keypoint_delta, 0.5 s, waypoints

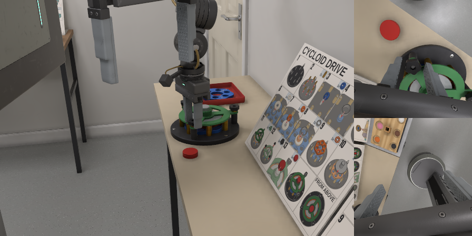R -39 133 505, 0 100 0, -74 0 -68, 110. L 22 444 1042, 0 100 0, -44 0 90, 42. Base. Camera 511, -2 38 92, 100 5 0

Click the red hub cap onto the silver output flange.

R500500500 L499479494496501514504501487
